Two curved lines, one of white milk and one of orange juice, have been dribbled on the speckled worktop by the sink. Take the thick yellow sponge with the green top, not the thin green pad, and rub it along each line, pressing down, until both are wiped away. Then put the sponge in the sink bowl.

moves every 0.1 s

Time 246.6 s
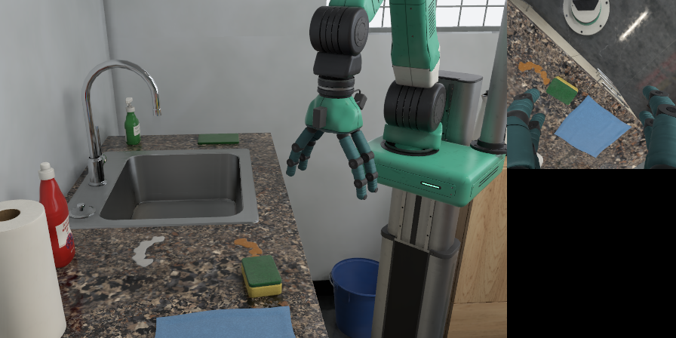C522 R531584446500600500575500433126t518426647i518574647m482574647r482426647e570485500

Rt500501500i500499500m500499500r500501500
R497502500499504499500t500512500i500488500m500488500r500512500
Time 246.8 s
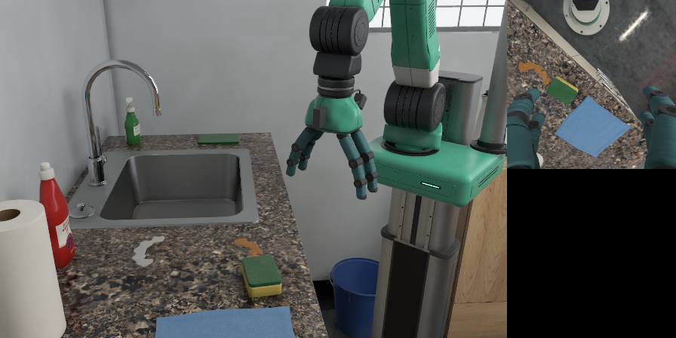C522 R531584446500600500574500433126t518427647i518573647m482573647r482427647e570485500

R494505501497511498500
R489509502496519497500t500511499i500489499m500489499r500511499
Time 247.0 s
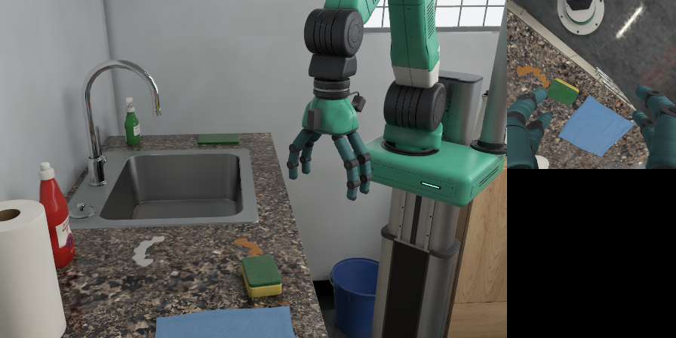C522 R529585446502600497567497426109t518437647i518563647m482563647r482437647e569485500

R487511503496524496500t500507499i500490499m500490499r500510499
R485513503495527495500t500506500i500491500m500491500r500509500
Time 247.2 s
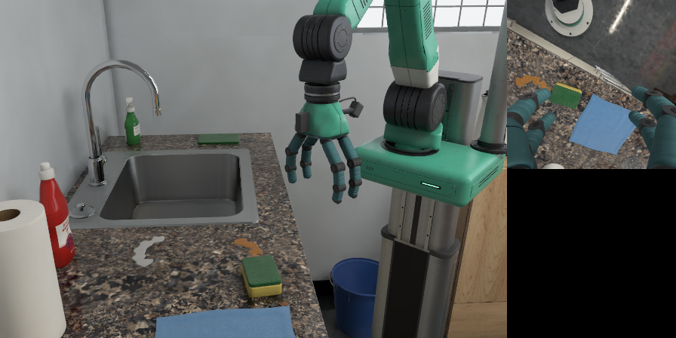C522 R526588447504600494553493415100t518441646i518557646m482557646r482443646e567486500

R485514503495528495500t500505500i500495500m500495500r500505500
R485514503495529495500t500504500i500499500m500499500r500501500
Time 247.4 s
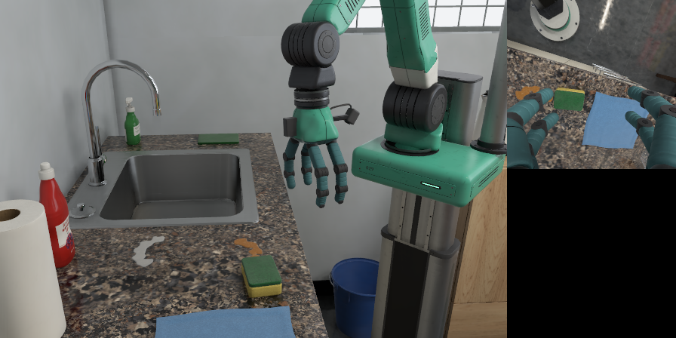C522 R523591447506599489533488407094t518445647i518554647m482554647r482446647e564487500

R485515503495529495500t500505501i500483500m500483500r500517500
R485515503496529495500t500501500i500498500m500498500r500502500
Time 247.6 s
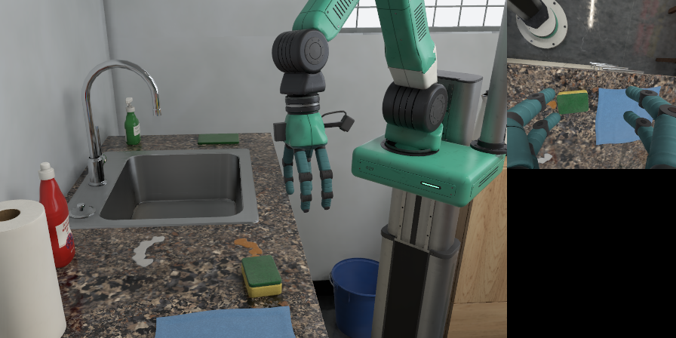C522 R520594447507598484513483402084t518447647i518547647m482547647r482453647e561488500

R485515504496529495500t500505500i500490500m500490500r500510500
R486515503496529494500t500500499i500507500m500507500r500493500
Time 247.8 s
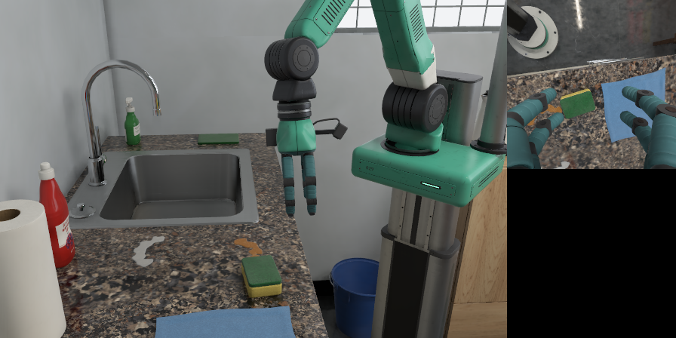C522 R517597448507598480491481402081t518449647i518546647m482546647r482454647e558489500

R486515503497529494500
R486517504497529494500t500498500
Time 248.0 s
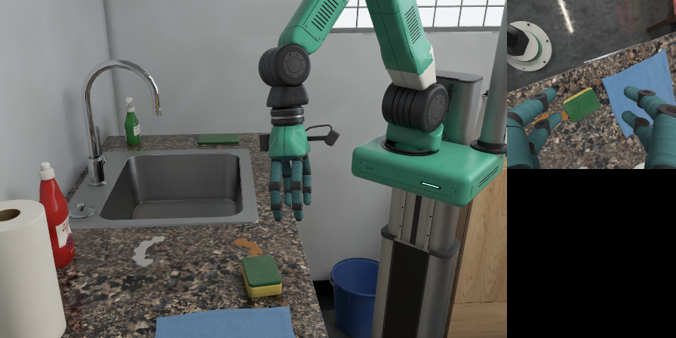C522 R514600449507597477470480407087t518448646i518551647m482551647r482449647e555490500

R486517504497529494500
R487516504497529494500
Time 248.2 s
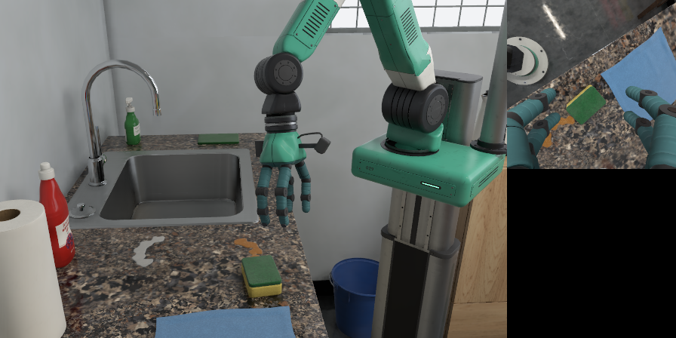C522 R511604449506596473450479416089t518447646i518552647m482552647r482448647e552492500

R487517504498530494500
R488517504498529494500
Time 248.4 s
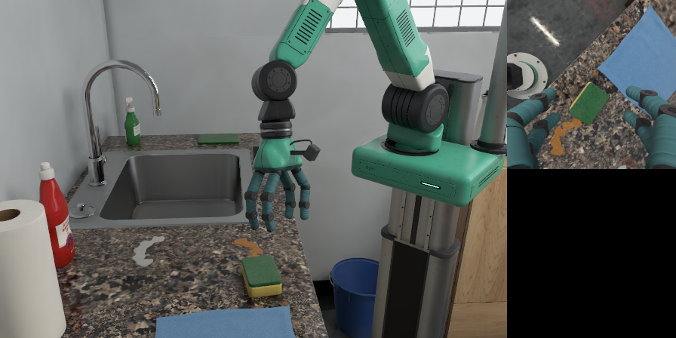C522 R508608450504595471432481429089t518447647i518552647m482552647r482448647e549493500

R488518504498529494500
R487518504498529494500
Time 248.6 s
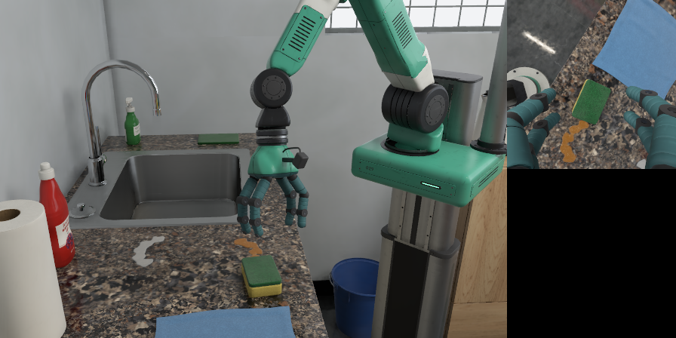C522 R506611451502595468418484445089t518447647i518552647m482552647r482448647e547495499

R488518504499529494500
R488517503499528494500
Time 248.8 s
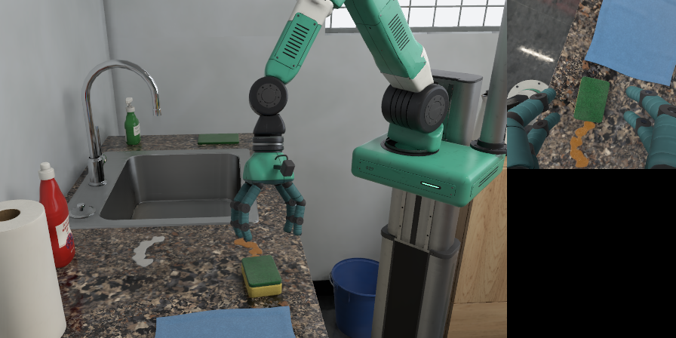C522 R503615452500595467408487464089t518447647i518552647m482552647r482448647e544497499

R490517503499526495500
R491514503499522496500
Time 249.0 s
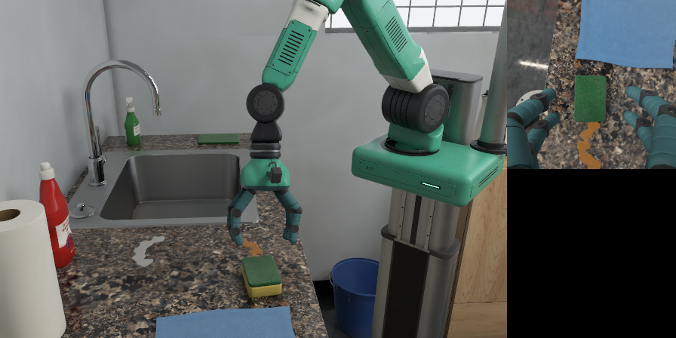C522 R501618452497594467402491481089t518447647i518552647m482552647r482448647e542499498

R493511503499517497500
R495507502499511498500
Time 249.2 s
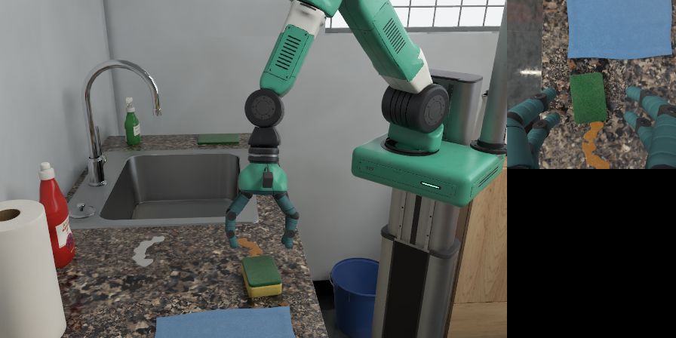C522 R500620453496594467401493492089t518447647i518552647m482552647r482448647e540500498

hold
hold
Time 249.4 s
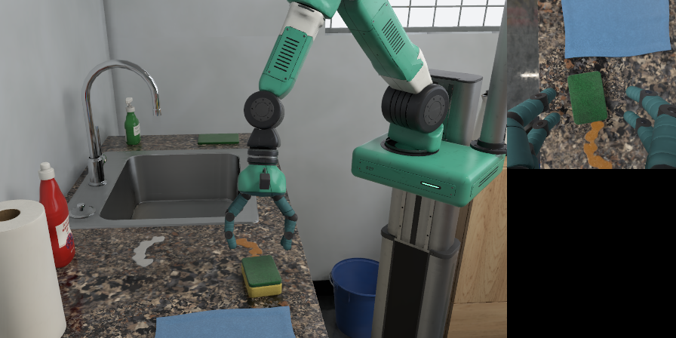C522 R499621453495594466400493494089t518447647i518552647m482552647r482448647e539500497

hold
R501510498501500499500t500503500i500499500m500499500r500501500
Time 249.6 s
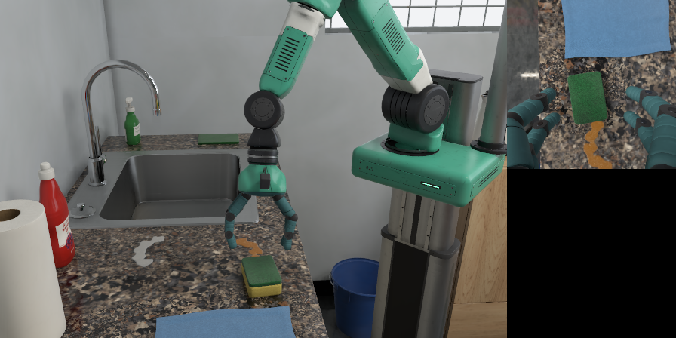C522 R499621453495594467400493494089t518447647i518552647m482552647r482448647e539500497

R502521496502499497500t500504500i500496500m500496500r500504500
R502528496503499496500t500507500i500495500m500495500r500505500
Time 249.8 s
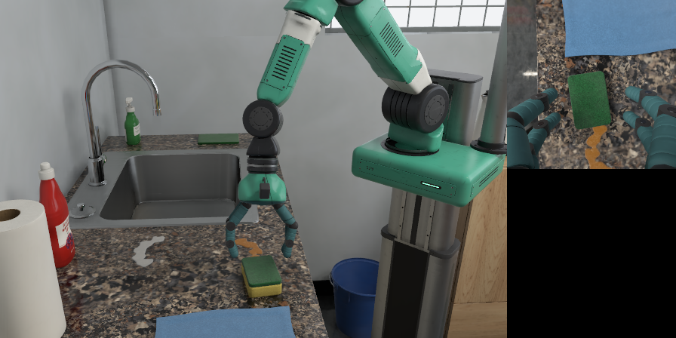C522 R500626452498595468400496493084t518450647i518550647m482550647r482450647e537503495

R501528498502500497500t500502500i500497500m500497500r500503500
R501525499502500497500t500502500i500496500m500496500r500504500
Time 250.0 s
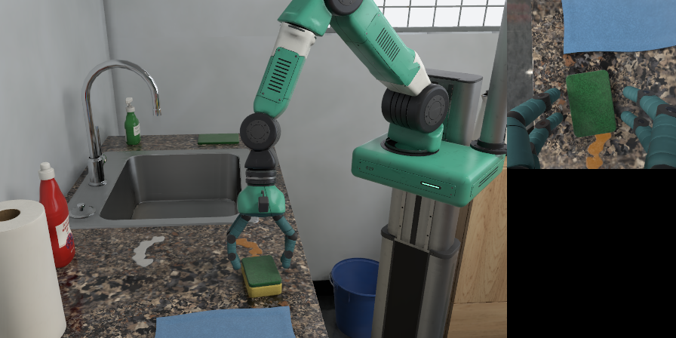C522 R500632452500595470400498494080t518453647i518548647m482548647r482452647e534507493

R500519499i500496500m500496500r500504500
R500512500501500499500t500509500i500489500m500489500r500511500
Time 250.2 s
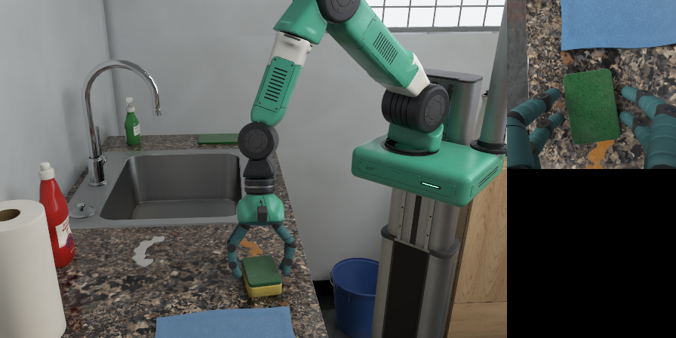C522 R500636452502596471400500493076t518453647i518546647m482546647r482454647e531510491

R500506500t500510500i500488500m500488500r500512500
Rt500510500i500488500m500488500r500512500
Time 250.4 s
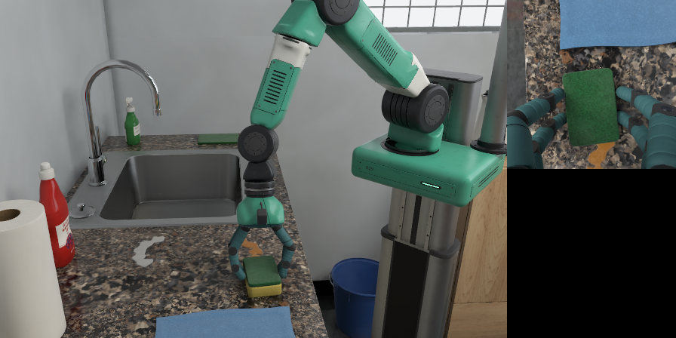C522 R500637452502596471400500493062t518460647i518538647m482539647r482462647e531511491

R500501500t500511500i500489500m500489500r500511500
Rt500510500i500495500m500495500r500505500
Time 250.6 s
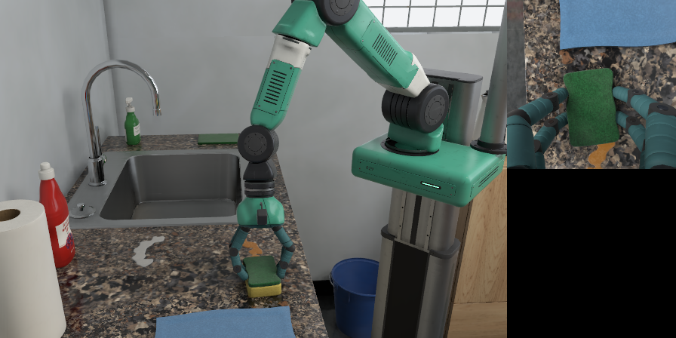C522 R500637452502596471400500493056t518463647i518535647m482536647r482464647e531511491

Rt500505500i500494500m500494500r500506500
Rt500505499m500494499r500506499
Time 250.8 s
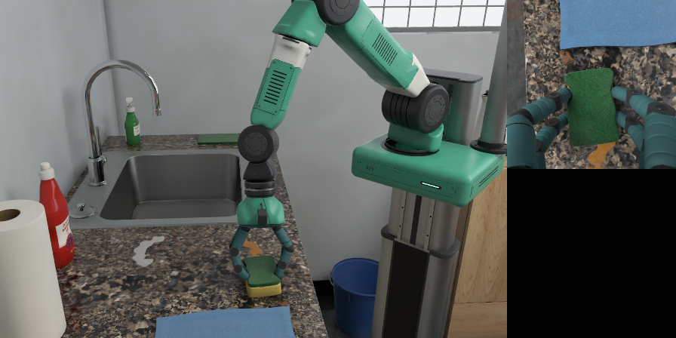C522 R500637452502596471400500493050t518467647i518533647m482535647r482465647e531511491

hold
hold
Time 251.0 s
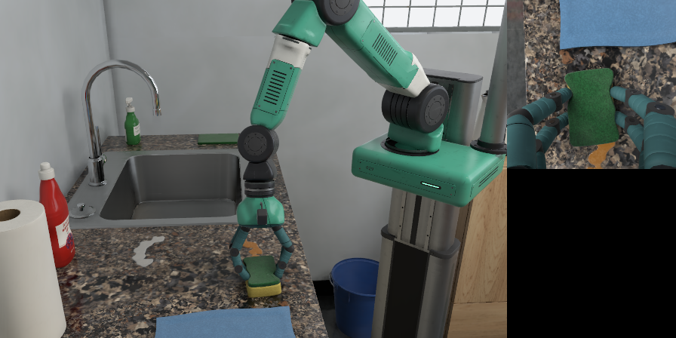C522 R500637452502596471400500493048t518468647i518532647m482534647r482466647e531511491

R498493504499504500500t500502500i500496499m500496499r500504499
R495485509498508501500t500505499i500491498m500492498r500508498
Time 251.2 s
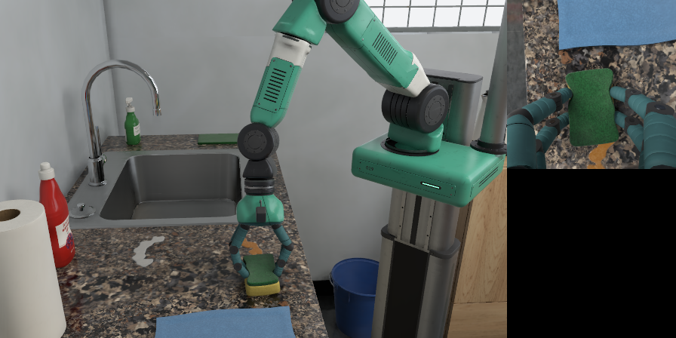C522 R500635453500595470400500497048t518468647i518531647m482534647r482467647e531510491

R492484516498511501500
R490488521499513501500m500492499
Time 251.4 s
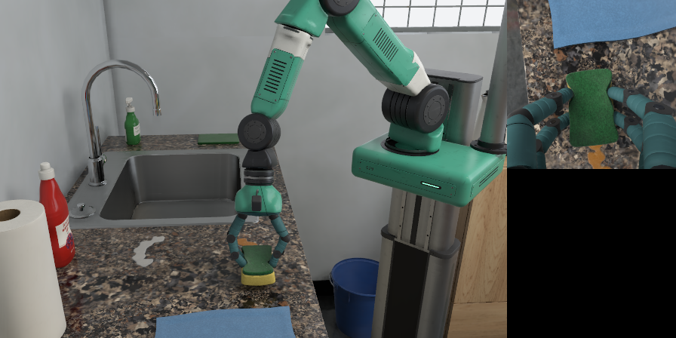C522 R498632456497595469400499505043t518469646i518528646m482532646r482468646e532507494

R488496524500514500500t500505499r500508499
R487503524500514499500i500494499m500493499
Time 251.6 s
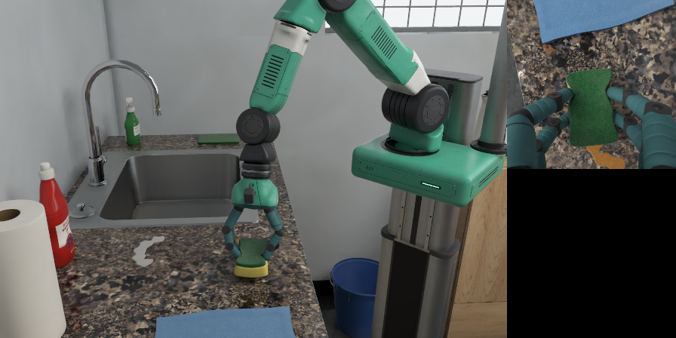C522 R495631461494595469401499516042t518470646i518528646m482532646r482469646e532506498

R489506521500512499500m500493499
R491505516501509499500t500505499r500507499
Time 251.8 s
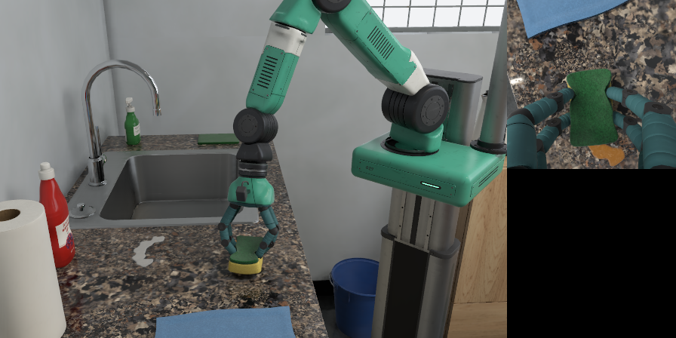C522 R493633466492595470403500524041t518470646i518527646m482532646r482469646e530506500

R495503509i500494499
R498501503500502500500m500493499r500507499
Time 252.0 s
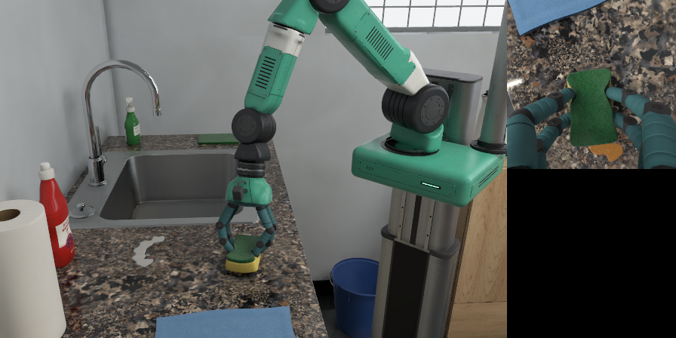C522 R492633467492595470403500526039t518471646i518527646m482531646r482470646e530507501

Rm500492499
Rr500507499
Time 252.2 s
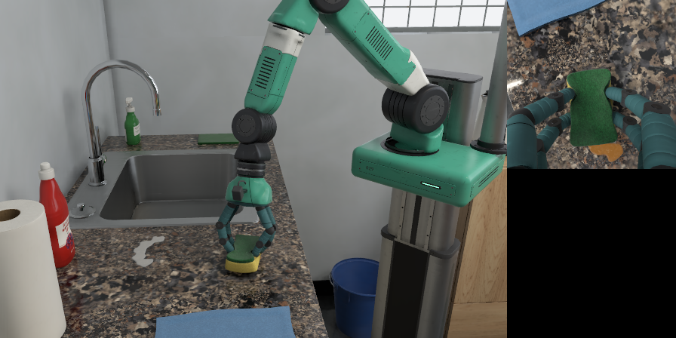C522 R492633467492595470404500527039t518471646i518526646m482531646r482470646e530507501

R501502500
R501510499
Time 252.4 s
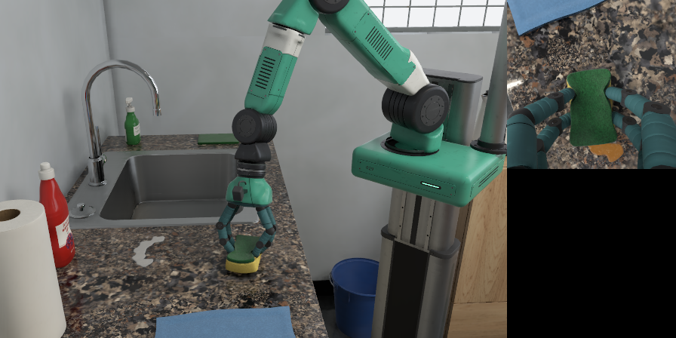C522 R492634467492595470404500527039t518471646i518526646m482530646r482470646e529507501

R501517500
R503514502r500507499
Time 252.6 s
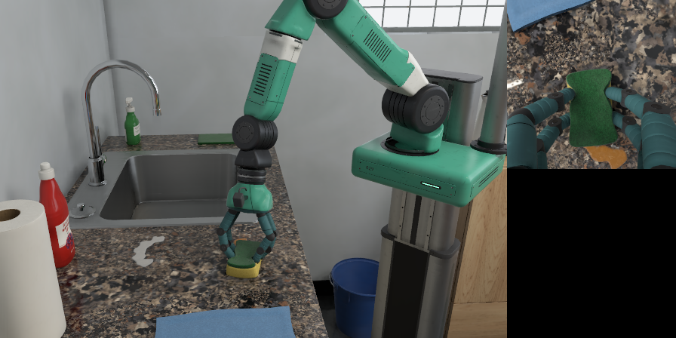C522 R492637467492595470404500527039t518471646i518526646m482530646r482470646e528509500

R506508507
R511505512500501500500t500504500
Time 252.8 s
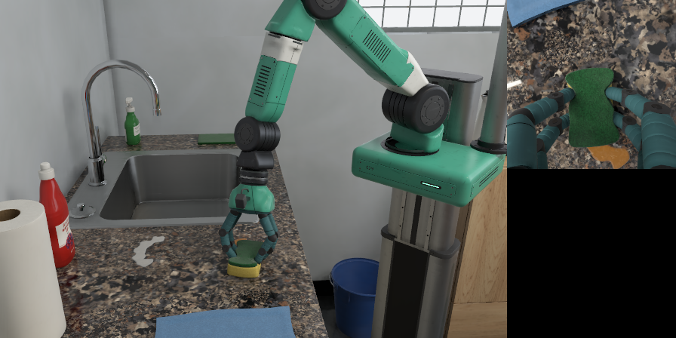C522 R494638468491595470404500527039t519471646i518526646m482530646r482471646e527509500

R514504518501502499500i500494499
R513503525501504499500
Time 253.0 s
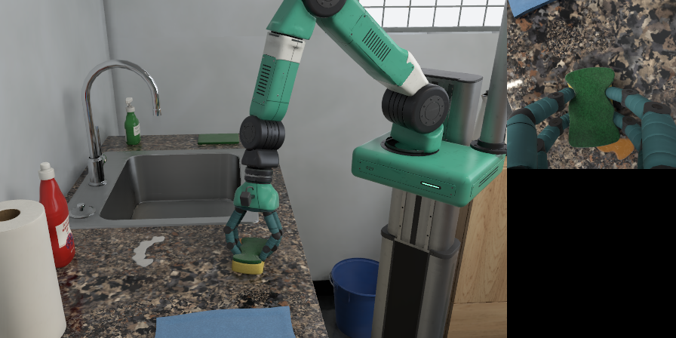C522 R496638472491595470404500528039t519471647i518526646m482530646r482471646e527509502

R509502530501505499500t500505499
R502502533501507500500t500504499i500495499m500494499r500505499
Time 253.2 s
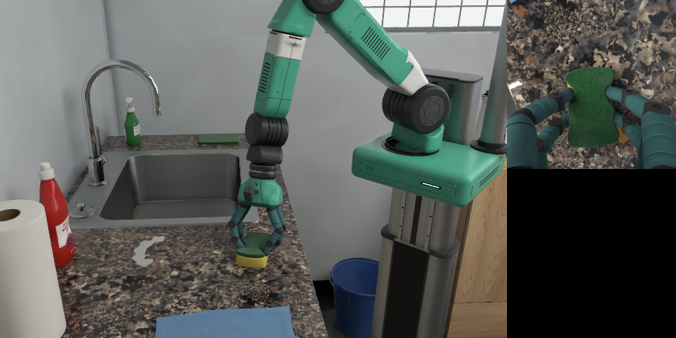C522 R497638478490595471405500532039t519471647i518526646m482530646r482471646e527507505

R495502533501508500500i500496499m500495499
R488503529501508500500t500503500i500497500m500496500r500504500
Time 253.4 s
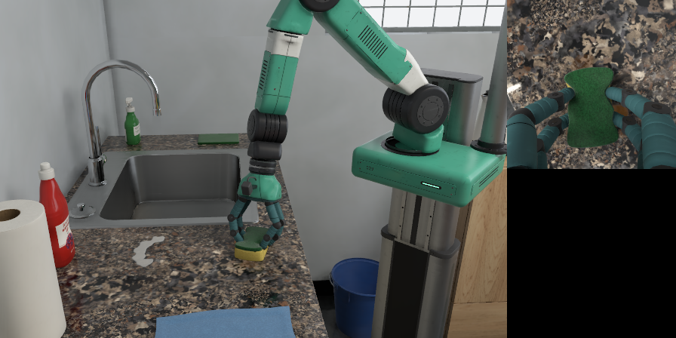C522 R496638485488595472407500538040t519471646i518526646m482530646r482470646e527507509

R482503525500508499500i500496499r500505499
R478502517500507500500t500505499i500494499m500494499r500508499
